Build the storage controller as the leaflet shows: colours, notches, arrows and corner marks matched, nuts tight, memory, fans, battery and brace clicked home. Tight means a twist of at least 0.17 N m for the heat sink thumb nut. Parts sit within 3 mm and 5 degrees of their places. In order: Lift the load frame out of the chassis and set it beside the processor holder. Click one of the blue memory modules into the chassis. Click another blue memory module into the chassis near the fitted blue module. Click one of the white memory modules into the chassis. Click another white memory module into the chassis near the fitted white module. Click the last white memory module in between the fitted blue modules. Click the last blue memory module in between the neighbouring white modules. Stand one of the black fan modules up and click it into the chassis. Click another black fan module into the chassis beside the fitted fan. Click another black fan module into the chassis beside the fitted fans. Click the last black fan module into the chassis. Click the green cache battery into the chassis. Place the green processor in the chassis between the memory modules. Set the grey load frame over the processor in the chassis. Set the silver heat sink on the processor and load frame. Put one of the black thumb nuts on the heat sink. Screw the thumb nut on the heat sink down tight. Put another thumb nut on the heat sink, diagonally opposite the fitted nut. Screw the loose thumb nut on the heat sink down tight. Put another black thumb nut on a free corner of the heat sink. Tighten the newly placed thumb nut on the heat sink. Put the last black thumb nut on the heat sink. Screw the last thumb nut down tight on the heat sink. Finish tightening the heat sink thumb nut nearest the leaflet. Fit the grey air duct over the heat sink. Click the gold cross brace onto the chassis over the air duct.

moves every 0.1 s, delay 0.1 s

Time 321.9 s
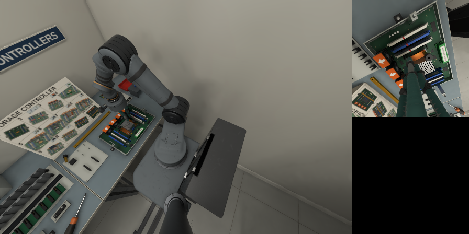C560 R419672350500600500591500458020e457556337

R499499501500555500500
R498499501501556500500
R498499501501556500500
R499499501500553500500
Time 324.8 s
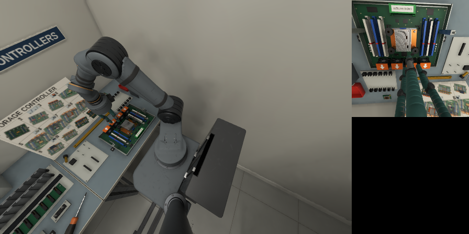C560 R402662338498600504531504405034e452553329

R461500474503463500500
R462500474503463500500
R462500474503463500500e475511483
R462500473503463499500e475514483
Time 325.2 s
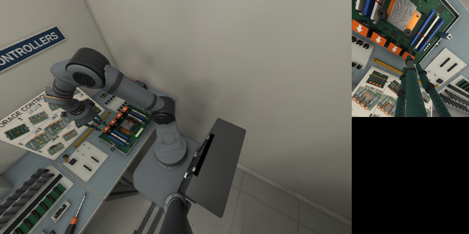C560 R385662327496600507578507437034e439557322

R461500473503463499500e472513482
R461501473504463499500
R461501474504463499500
R462500474504463499500
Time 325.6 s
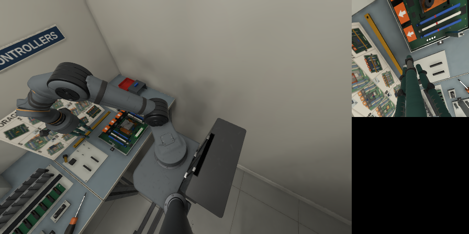C560 R367662315494599509599507490034e426562314

R463500474505463498500
R462500473505463498500
R461501473505463498500
R461501474505463497500
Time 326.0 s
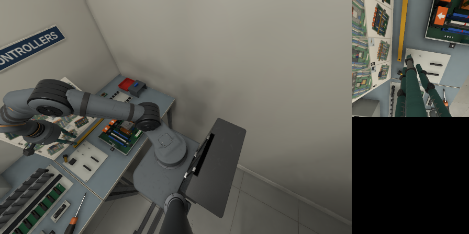C560 R349662302492599513586501551034e410570301

R462502474505463497500
R464509475505466497500
R469519478504470497500
R479529486503480499500
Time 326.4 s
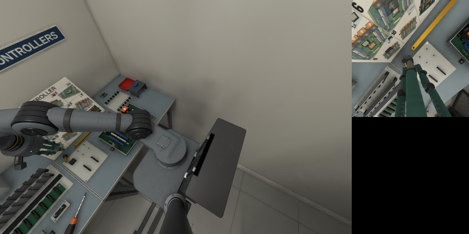C560 R333666291491598515550491586034e397581290

R489534494502489500500
R496527499
R499518500
R500509500
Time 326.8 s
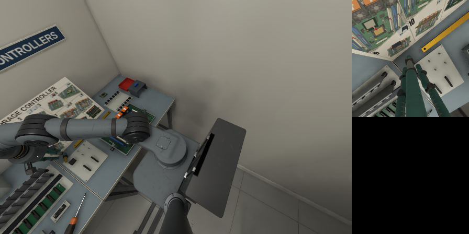C560 R330678289490598516541489591034e393589287

hold
hold
hold
hold
hold
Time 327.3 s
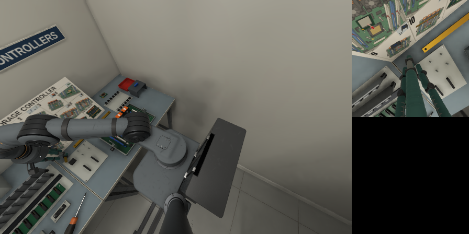C560 R330679289489598516541490591034e393589288

hold
R499505501
R498511502499500500500
R497514503
R497513503
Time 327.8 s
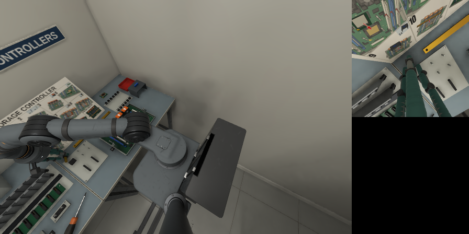C560 R329682290489598515541490591034e392592288

R498508501
R499502500500500500485
R500501500
hold
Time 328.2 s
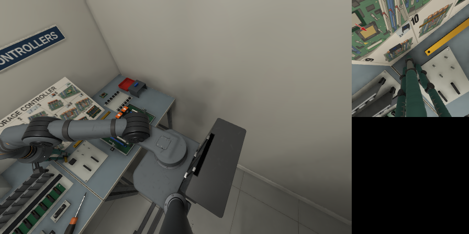C560 R329685290489598515541490591026e392593288

hold
hold
hold
R500494500500500500494
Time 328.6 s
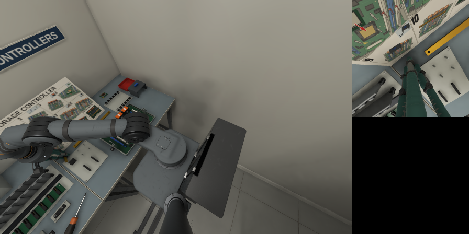C560 R329685290489598515541490591024e392593288

R502488500500501501500
R513485499502504501500e513483501
R527485499504507501500e522478501
R542490498506510502500e531475499
